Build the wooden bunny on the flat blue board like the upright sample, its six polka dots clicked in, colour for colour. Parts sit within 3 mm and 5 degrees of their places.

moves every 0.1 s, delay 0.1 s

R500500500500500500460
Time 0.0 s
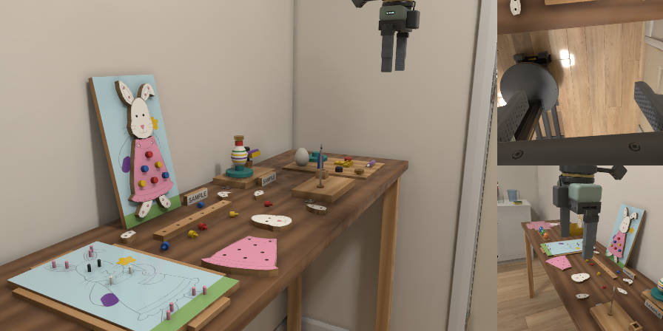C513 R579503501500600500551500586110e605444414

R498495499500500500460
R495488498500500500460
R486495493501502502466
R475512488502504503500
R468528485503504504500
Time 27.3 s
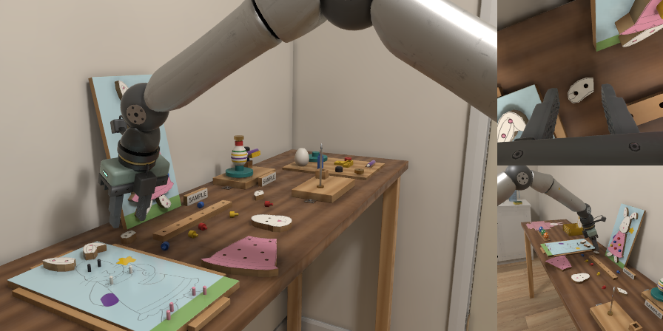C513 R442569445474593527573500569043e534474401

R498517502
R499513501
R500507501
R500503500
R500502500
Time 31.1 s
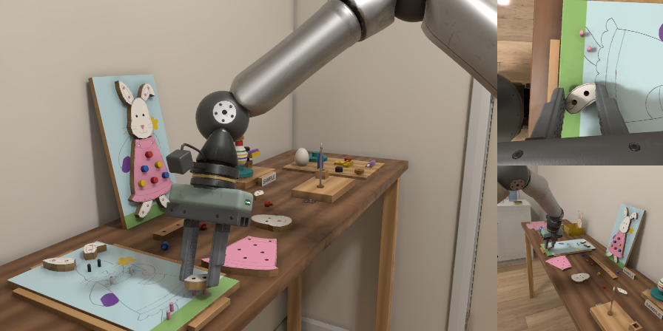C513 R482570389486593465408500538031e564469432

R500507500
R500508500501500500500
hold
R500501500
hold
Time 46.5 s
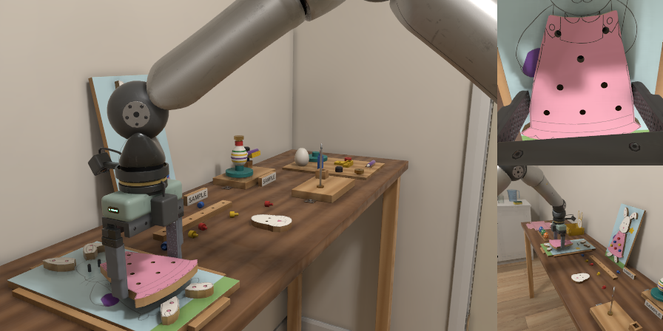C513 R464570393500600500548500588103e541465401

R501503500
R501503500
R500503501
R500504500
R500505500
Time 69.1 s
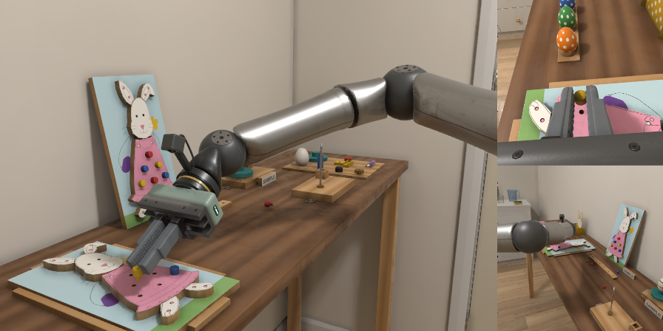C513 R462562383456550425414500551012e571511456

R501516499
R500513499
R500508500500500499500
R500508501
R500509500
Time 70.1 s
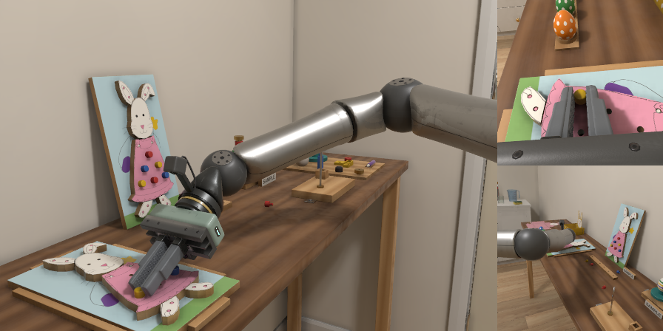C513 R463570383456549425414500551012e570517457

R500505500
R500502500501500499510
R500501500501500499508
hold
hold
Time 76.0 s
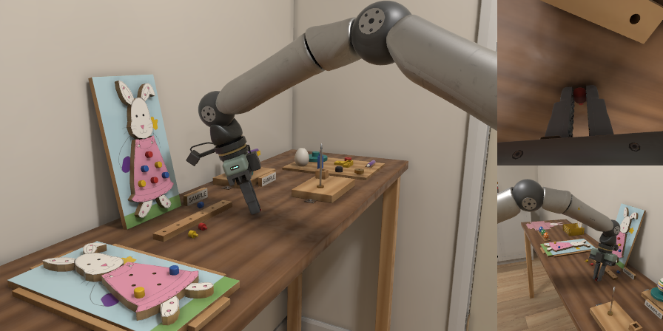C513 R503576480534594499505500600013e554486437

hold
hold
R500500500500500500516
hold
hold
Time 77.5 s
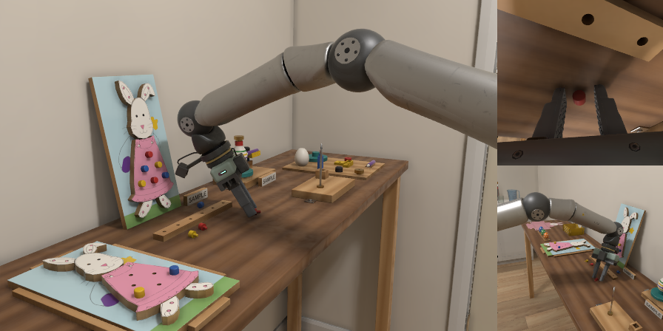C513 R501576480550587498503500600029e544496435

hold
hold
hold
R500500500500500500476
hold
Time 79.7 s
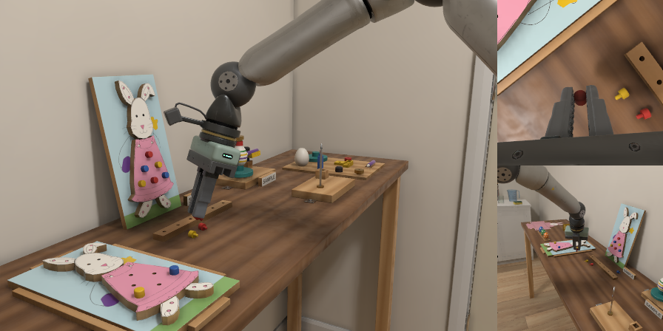C513 R474561431467593482452500588012e573465432

R470496449481483525500
R472499452480484522500
R475502457482486519500
R482506469486490514500
R489509482491494508500
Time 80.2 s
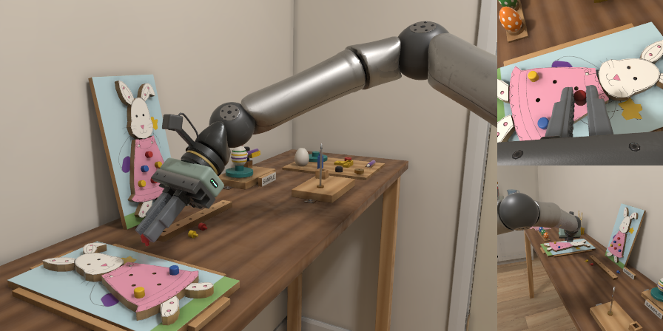C513 R459560403445560442428500569012e576497454

R495507492496497504500
hold
hold
R500500500
R500502500499500500500
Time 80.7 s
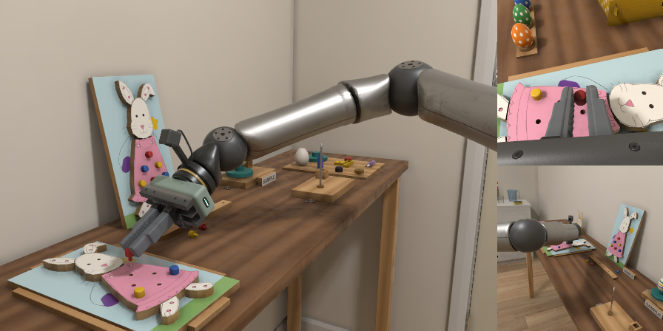C513 R456562398444550434424500565012e574509457

R500509500498500500500
R500515501497500499500
R500513500
R500509500
R500508500
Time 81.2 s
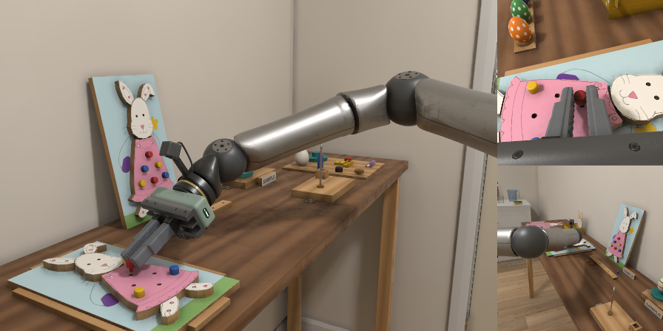C513 R456567398444548433424502565012e573514458

R500508500
R500510500
R500512500
R500512500
hold
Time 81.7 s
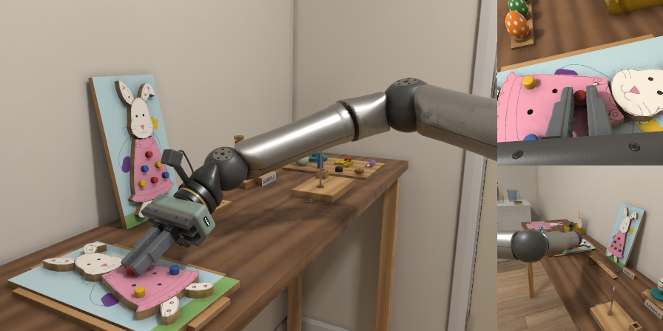C513 R456570398443547433424502565012e573517458

hold
R500505500
R500502500501500498510
R500501500501500499508
hold
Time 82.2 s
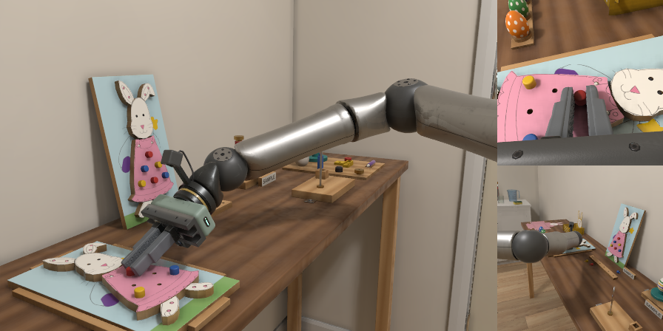C513 R456570398443547432424502565014e573517458

hold
hold
R499496499
R499491498
R499490498
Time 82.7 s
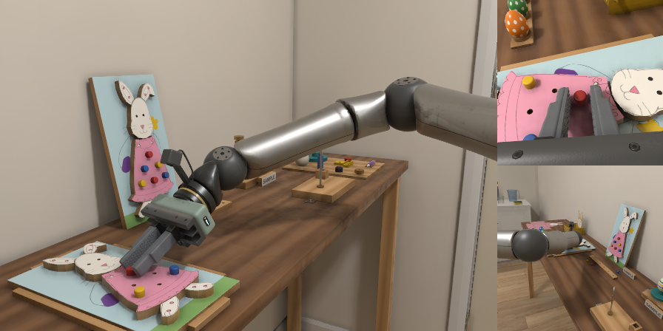C513 R455569398444548433424502565020e573516458

R499494499
R499497500
R500499500
hold
hold
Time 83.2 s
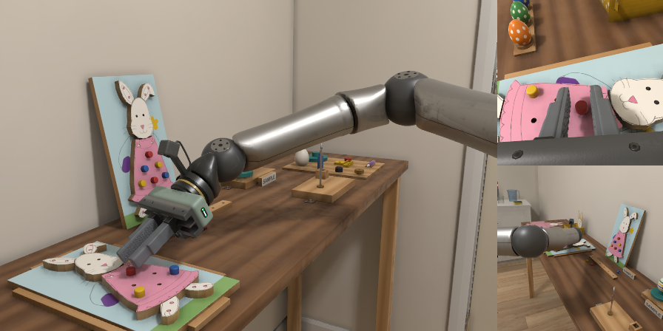C513 R455566397444548433424502565020e573514457

R500500500500500500480
hold
hold
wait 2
R500502500
R500504501
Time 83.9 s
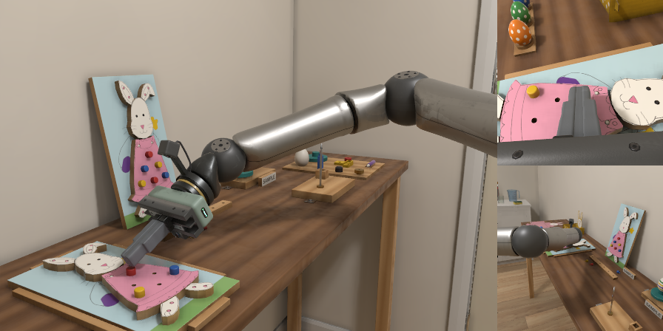C513 R455566397444548433424502565000e573514457

R500506500
R500506500
R500509500
R500510500
R500511500
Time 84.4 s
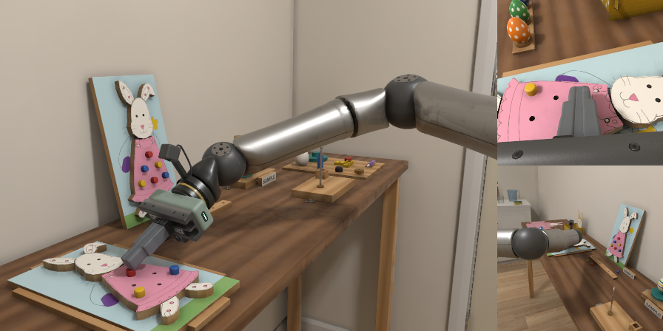C513 R455567398443547433424501565000e573516458

hold
hold
hold
R501504499
R501498499
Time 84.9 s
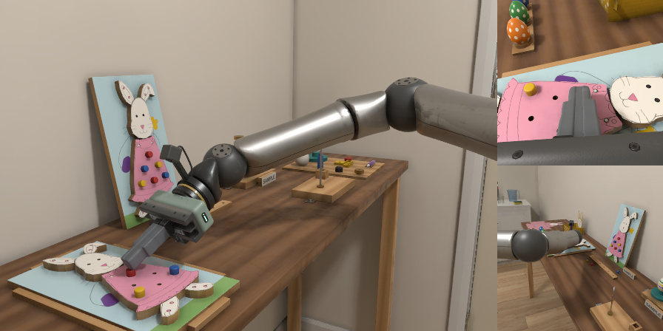C513 R455567398443546432424501565000e573517458

R500494499
R500491500
R500492500
R500495500500500499520
hold
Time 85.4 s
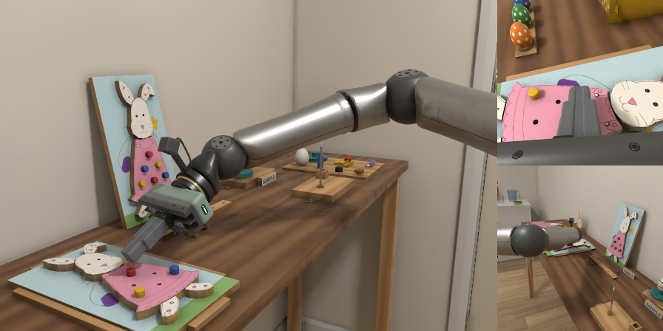C513 R455564398444548433424502565000e573513457

R500499500500500500500
hold
hold
hold
R502495506502503499508
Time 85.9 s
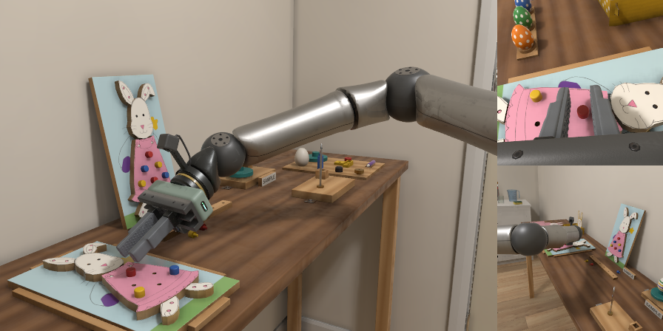C513 R455564397444548433424502565020e573512457

R504489513504508496500
R507490522508515491500e509444487
R510495530512522486500e506422472
R512499535513526483500
R512501537512528481500
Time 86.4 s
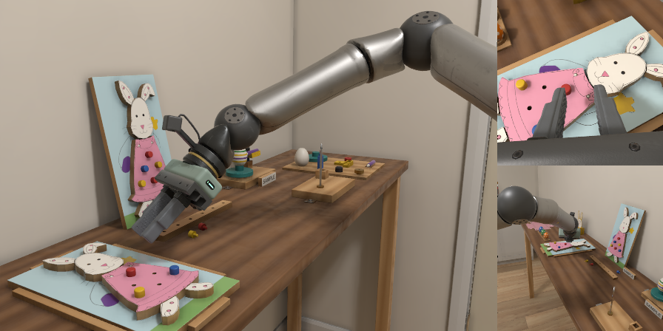C513 R459560409438566457445503584028e576489451

R512503540509530478500
R513503542507531476500
R513503543505532475500
R513503542502533475500
R514506542499532474500
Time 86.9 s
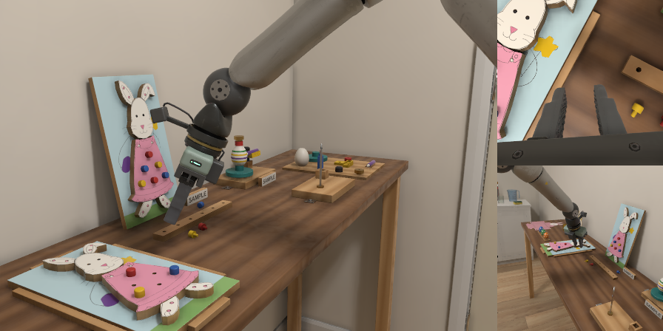C513 R466561432462592499502503600028e564458418

R514510542495532474500
R513512541492532475500
R513514539490531477500
R511515531490525482500
R507515520493516489500
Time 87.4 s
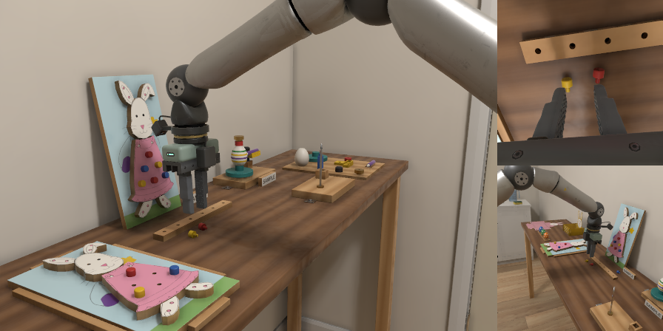C513 R474567454506600494560501580028e546471418

R504511511496509495500
hold
R501501500500500499500
R500500499
hold
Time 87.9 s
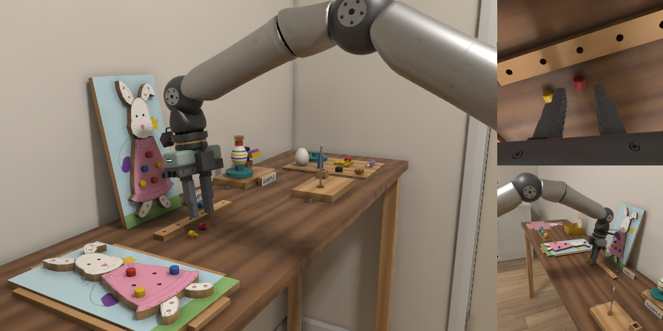C513 R476570458513598488569500573028e542482423

R500505500500500501496
R501513498
R501516498
R500513499
R500508499
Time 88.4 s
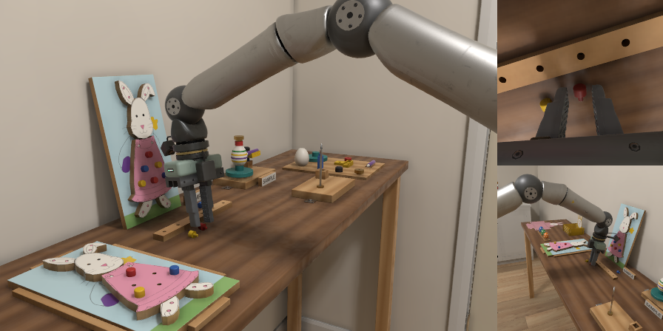C513 R476575458512599488569500573024e541483423

R500504500
R500502500
hold
hold
R500500500500500500476
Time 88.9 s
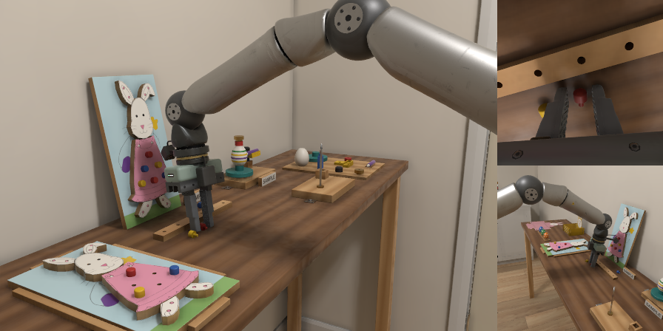C513 R476577458512599488569500573024e541484423

hold
hold
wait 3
R500491498
R501482494
R504481479e509479492
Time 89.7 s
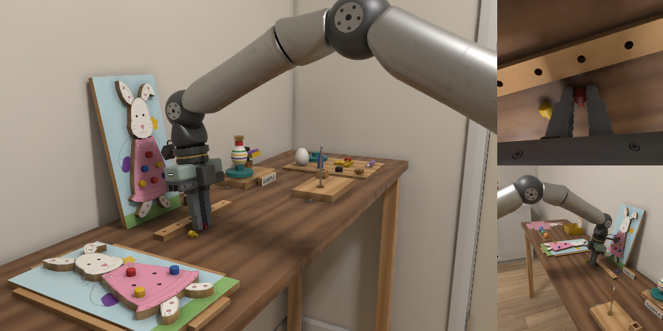C513 R476576457512599488569500573013e541483423

R507487464
R508501464500500499500
R506515472
R503519486
R501514495
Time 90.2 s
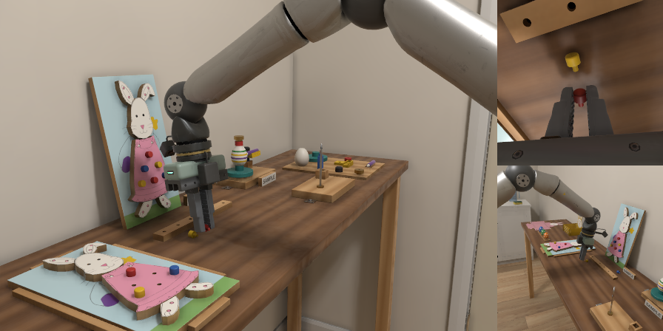C513 R479573442513598488569500573013e544473417

R500508499
hold
hold
R500500500500500500516
hold
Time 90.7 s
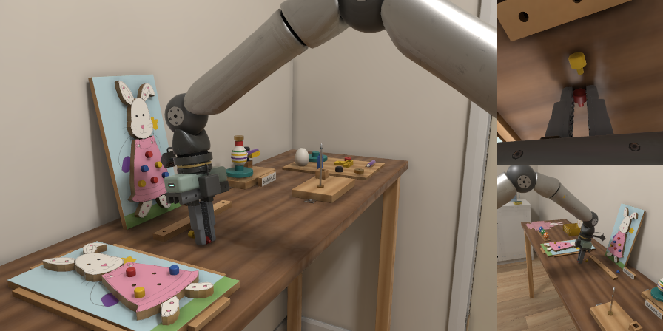C513 R479577441513598488569500573013e544474417

hold
hold
R499499501496500496500
R498497502490500489500
R498497502486500485500
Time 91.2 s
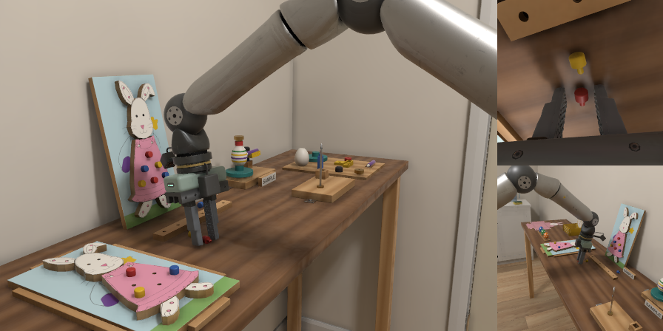C513 R479577441515598486569500573029e543476418

R498500501485500484500
R499502501488500488496
R500502500494500494500
R501500500
hold
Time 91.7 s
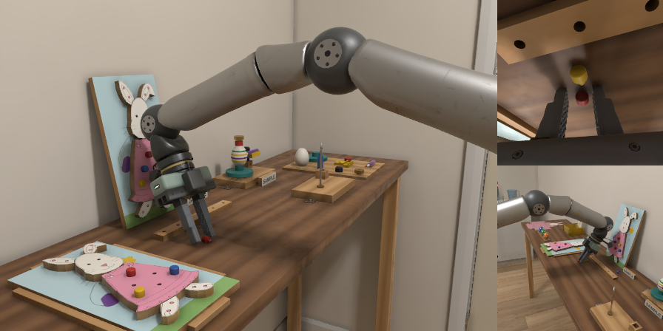C513 R478576442536587465569500573025e534497423

R500501500500500500476
R500500500
hold
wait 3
R499492498501500501500
R498484493503501503500
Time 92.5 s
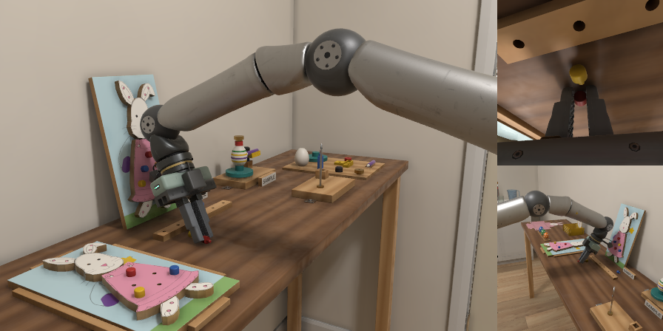C513 R478576442536587465569500573012e533497423

R496480483510502510500
R494481474516504516500
R494481466521506520500
R493484462525507523500
R492485461526506523500
